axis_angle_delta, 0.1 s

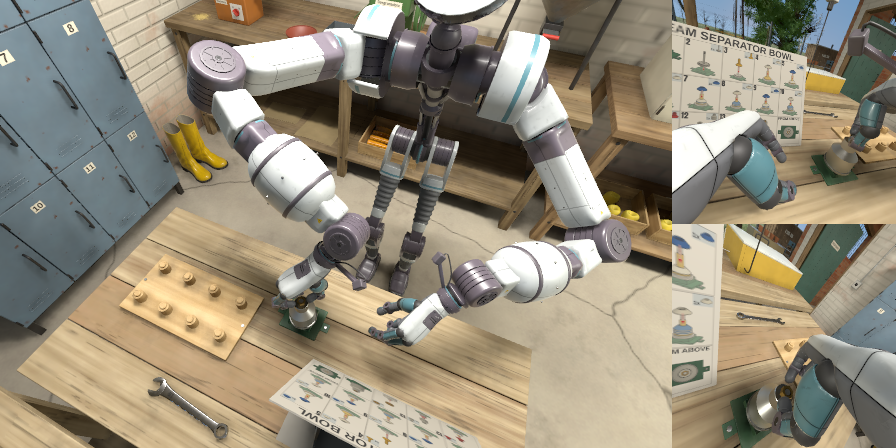R 721 -116 114, -1 -1 -100, 63 -77 0, 13, tips 24 35 133, 26 83 135, 9 54 86. L 680 81 94, -1 -70 -71, -100 1 0, 19, tips 21 -30 153, 22 -85 155, 9 -54 93. Base. Camera 1013 90 899, -56 -23 -79, -40 92 2

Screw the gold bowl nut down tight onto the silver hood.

right position: 0.1 -0.2 0.0; rotation: 0.02 0.00 1.00 28.5; gripper: 1.4; thumb: 0.0 -0.1 0.0; index: 0.0 0.0 0.0; middle: 0.0 -0.1 0.5
left position: -0.1 -0.1 -0.1; rotation: 0.77 0.63 0.08 0.1; thumb: 0.0 0.0 0.0; index: 0.0 0.0 0.0; middle: 0.0 0.0 0.0
base: 0.0 0.0 0.0
